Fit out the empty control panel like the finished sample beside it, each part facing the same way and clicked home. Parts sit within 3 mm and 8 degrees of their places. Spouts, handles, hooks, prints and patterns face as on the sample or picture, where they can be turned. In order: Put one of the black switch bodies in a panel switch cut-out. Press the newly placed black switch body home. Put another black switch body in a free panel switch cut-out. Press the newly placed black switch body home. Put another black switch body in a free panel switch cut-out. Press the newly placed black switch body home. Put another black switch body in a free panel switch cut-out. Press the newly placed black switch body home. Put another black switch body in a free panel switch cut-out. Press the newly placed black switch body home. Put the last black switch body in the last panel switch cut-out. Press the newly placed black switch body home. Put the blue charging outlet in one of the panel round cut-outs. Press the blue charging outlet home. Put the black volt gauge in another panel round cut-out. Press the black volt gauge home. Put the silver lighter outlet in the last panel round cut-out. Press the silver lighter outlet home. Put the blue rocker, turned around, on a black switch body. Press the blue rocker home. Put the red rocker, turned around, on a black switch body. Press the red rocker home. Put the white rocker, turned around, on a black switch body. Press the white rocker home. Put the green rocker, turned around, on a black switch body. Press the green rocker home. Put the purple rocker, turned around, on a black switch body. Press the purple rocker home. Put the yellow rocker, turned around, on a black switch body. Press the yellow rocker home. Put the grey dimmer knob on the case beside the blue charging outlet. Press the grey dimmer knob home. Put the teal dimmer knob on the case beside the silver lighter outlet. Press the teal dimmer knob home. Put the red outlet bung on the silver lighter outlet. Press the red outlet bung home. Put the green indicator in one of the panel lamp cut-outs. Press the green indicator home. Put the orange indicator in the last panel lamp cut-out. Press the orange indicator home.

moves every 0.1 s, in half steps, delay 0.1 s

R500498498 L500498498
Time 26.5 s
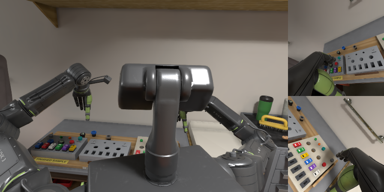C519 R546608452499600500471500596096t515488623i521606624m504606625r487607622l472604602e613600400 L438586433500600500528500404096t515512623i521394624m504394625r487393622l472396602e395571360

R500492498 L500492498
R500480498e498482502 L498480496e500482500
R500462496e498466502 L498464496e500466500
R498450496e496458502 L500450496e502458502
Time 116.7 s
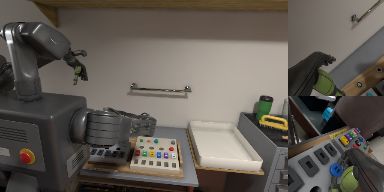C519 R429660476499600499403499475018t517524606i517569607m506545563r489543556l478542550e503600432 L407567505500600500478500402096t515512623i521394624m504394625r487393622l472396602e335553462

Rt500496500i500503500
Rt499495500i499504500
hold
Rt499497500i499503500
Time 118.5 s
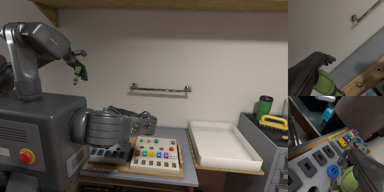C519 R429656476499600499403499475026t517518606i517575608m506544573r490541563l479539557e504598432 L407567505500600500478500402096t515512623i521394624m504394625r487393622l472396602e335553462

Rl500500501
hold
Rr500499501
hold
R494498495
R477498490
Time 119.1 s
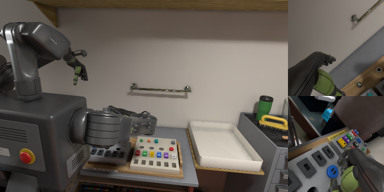C519 R429656476499600499403499475026t517518606i517575608m506544574r490540566l478539559e504598432 L407567505500600500478500402096t515512623i521394624m504394625r487393622l472396602e335553462

R471500488500500498500
R479504490
R489508493
R498516496
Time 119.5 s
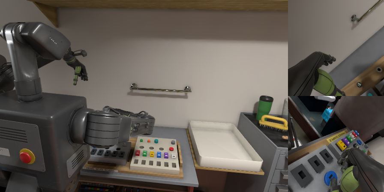C519 R424657475500600499403500475026t517518606i517575608m506544574r490540566l478539559e501599433 L407567505500600500478500402096t515512623i521394624m504394625r487393622l472396602e335553462

R502518496
R501524494
R499528494500500500500t499500501
R499532494
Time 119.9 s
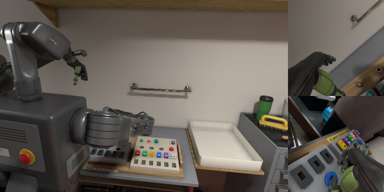C519 R424658475500600500403500475025t517520606i517575608m506544574r490540566l478539559e501599433 L407567504500600500478500402096t515512623i521394624m504394625r487393622l472396602e335553462

R499532494t499499501
hold
Rt499498502
hold
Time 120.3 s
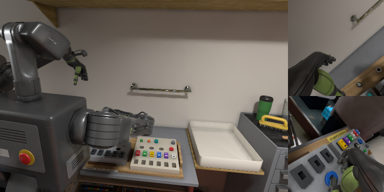C519 R424658475501600502403501475024t517520605i517575608m506544574r490540566l478539559e501599433 L407567504500600500478500402096t515512623i521394624m504394625r487393622l472396602e335553462

hold
R499510492t498497503
R496488496496502502500e504492502
R485472515498516504500t499497502
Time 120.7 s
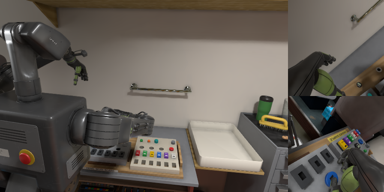C519 R424658474501600501403502475026t516519606i517575608m506544574r490540566l478539559e501599433 L407567505500600500478500402096t515512623i521394624m504394625r487393622l472396602e335553462

R475464534500534504500t500499500
R462474553500552502500t501501499
R454488570500566502500
R448496579502572502500
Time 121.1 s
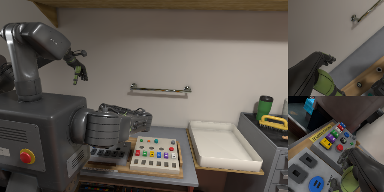C519 R417653484500600499400500505027t516518607i517575608m506544574r490540566l478539559e499596435 L407567505500600500478500402096t515512623i521394624m504394625r487393622l472396602e335553462

R449498583502574500500e442478525
R449496583502574500500e430474526
R447498581502572500500e414480523
R450510572502568500500
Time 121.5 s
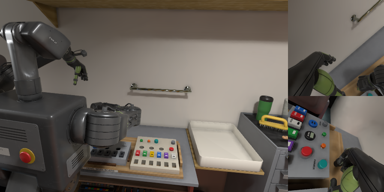C519 R405653502500600499418500557026t516518607i517575608m506544574r490540566l478539559e486592441 L407567505500600500478500402096t515512623i521394624m504394625r487393622l472396602e335552462

R459520562504558500500
R475528538504538500500
R489530517504518500500
R500520504
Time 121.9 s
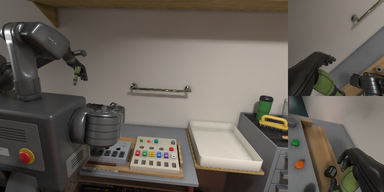C519 R397658513499600499443500582026t516518607i517575608m506544574r490540566l478539559e467592442 L406567505500600500478500402096t515512623i521394624m504394625r487393622l472396602e335553462

R504506498502502500500
R504498498
hold
R500498496
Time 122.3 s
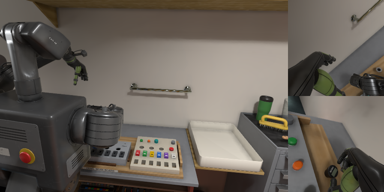C519 R397660514499600500444499583026t516518607i517575608m506544574r490540566l478539559e465594442 L407567505500600500478500402096t515512623i521394624m504394625r487393622l472396602e335552462

R500508496500498500500
R502518496
R502520496
R502518496
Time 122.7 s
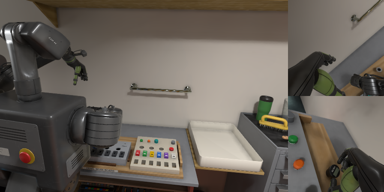C519 R397663514499600500444499583026t516518607i517575608m506544574r490540566l478539559e464595441 L407567505500600500478500402096t515512623i521394624m504394625r487393622l472396602e335553462

R502510496
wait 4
R504496498
hold
R504496496
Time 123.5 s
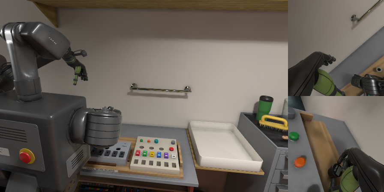C519 R397665514499600500443499582026t516518607i517575608m506544574r490540566l478539559e463597440 L407567505500600500478500402096t515512623i521394624m504394625r487393622l472396602e335553462

hold
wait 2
Rt501505499i501495500
hold
Ri500495500
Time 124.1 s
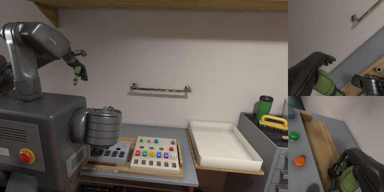C519 R397665514499600500444499583025t516519607i517574608m506544574r490540566l478539559e463597440 L407567505500600500478500402096t515512623i521394624m504394625r487393622l472396602e335553462

Ri500495500
Rt500498500i500498499
Rt499501499i500497498m500500499r500500498l501501499
Rt500505498i501495497m500500497r500500497l501500497
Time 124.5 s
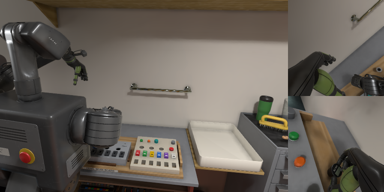C519 R397665514499600500444499583020t517521606i517569608m506544574r490540566l478539559e463597440 L407567505500600500478500402096t515512623i521394624m504394625r487393622l472396602e335553462

Rl501500497
Rt500507499i501493499m500500497r500500497l501500497
Rt500506499i501493498m500500497r500500497
Ri501492498m500500497l500500498
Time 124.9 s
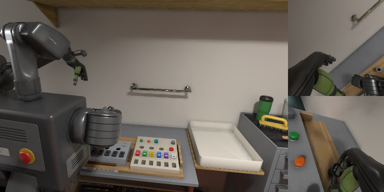C519 R397665514499600500444499583018t517523606i517569607m506544571r490540563l479539556e463597440 L407567505500600500478500402096t515512623i521394624m504394625r487393622l472396602e335553462

Rm500500497r500500497l500500498
hold
Rm500500497r500501497l500501498
R502494498
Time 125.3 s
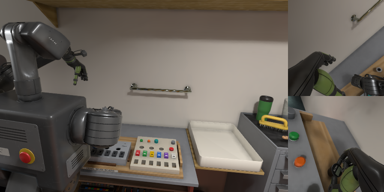C519 R397665514499600500444499583018t517523607i517568608m506544567r490540559l479539554e463597440 L407567505500600500478500402096t515512623i521394624m504394625r487393622l472396602e335553462

R502490496m500500497
R502484496m500501498r500501499l500501499
R504470496500498500500
R507448493500496500500
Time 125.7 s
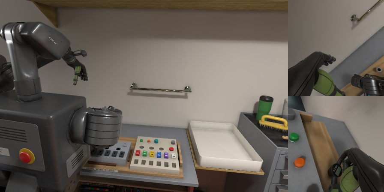C519 R397663514499600500443499582018t517523607i517569608m506544564r490541557l478540552e464596441 L407567505500600500478500402096t515512623i521394624m504394625r487393622l472396602e335553462

R522436478500488500500r500501499l500501499e557466511
R547434458500472500500e593466506
R571450442498458500500e612480493
R584474431498450500500e614500476
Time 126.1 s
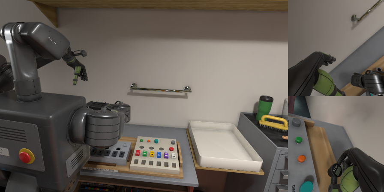C519 R402652510500600501435499576018t517523607i517569608m506545563r490542556l478542551e477589443 L407567505500600500478500402096t515512623i521394624m504394625r487393622l472396602e335553462

R590492422498446500500e608510467
R592500420498444500500e599512460
R590500422498442500500e587512457
R590500422498442500500e576512453
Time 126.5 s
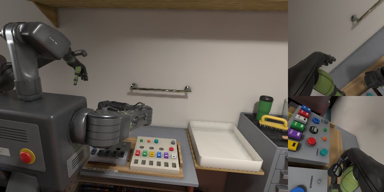C519 R421648495500600500411500545018t517523607i517569608m506545563r490542556l478542551e501590436 L407567505500600500478500402096t515512623i521394624m504394625r487393622l472396602e335553462

R588500424498446500500e566510454
R582504429498448500500
R565512442498458500500
R543520462498472500500
